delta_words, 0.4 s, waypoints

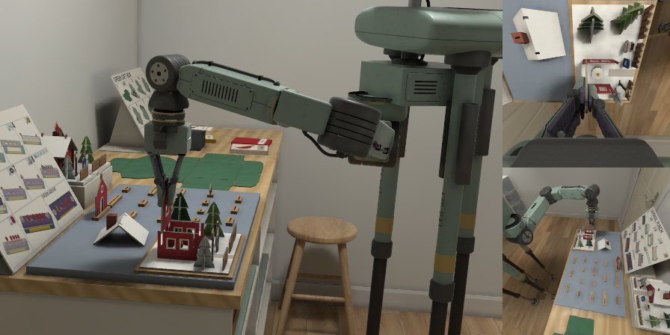R -151 372 1347, 0 100 1, 100 0 -9, 3. Base. Camera 516, 1 22 98, 100 -5 0

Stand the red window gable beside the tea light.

R down 29 tipaway 0 close 3 B500500500
